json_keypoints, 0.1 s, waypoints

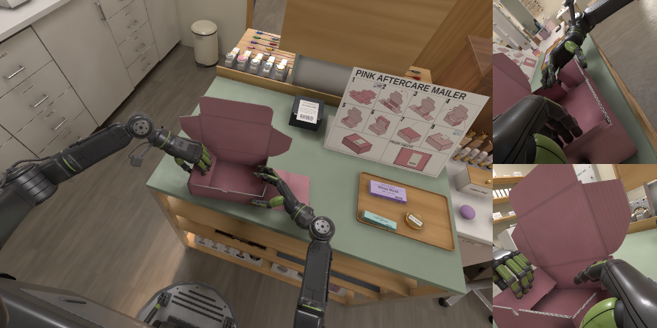R 490 -121 909, -12 91 -39, 93 24 29, 83, tips 21 16 126, 21 100 125, 6 128 119, -2 116 116, -28 96 106. L 493 81 911, 4 -19 -98, -15 97 -19, 28, tips 16 -26 123, 21 -69 125, 4 -70 125, -13 -68 122, -28 -68 109. Base. Camera 146 -167 1580, 54 13 -83, 32 -95 5
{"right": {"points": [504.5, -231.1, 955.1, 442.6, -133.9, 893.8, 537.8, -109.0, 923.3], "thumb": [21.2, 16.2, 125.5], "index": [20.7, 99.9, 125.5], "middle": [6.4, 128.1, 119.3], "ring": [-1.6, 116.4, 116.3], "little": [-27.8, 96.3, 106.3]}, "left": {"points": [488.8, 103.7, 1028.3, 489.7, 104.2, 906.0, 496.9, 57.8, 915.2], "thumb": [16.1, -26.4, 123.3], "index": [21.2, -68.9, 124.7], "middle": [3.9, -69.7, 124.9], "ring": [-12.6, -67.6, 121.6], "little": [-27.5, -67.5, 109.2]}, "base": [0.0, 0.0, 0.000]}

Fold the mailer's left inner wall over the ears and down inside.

{"right": {"points": [508.3, -230.6, 942.8, 449.0, -131.9, 887.1, 532.8, -110.3, 906.9], "thumb": [21.4, 18.7, 125.3], "index": [20.7, 100.0, 125.5], "middle": [3.9, 123.4, 121.7], "ring": [-2.5, 115.2, 117.0], "little": [-27.6, 95.7, 106.5]}, "left": {"points": [492.6, 90.3, 1020.5, 490.6, 106.0, 899.7, 497.2, 64.8, 901.5], "thumb": [15.1, -30.2, 123.4], "index": [21.2, -65.9, 124.7], "middle": [3.9, -68.6, 124.1], "ring": [-12.6, -67.0, 121.5], "little": [-27.5, -66.5, 109.2]}, "base": [0.0, 0.0, -0.001]}
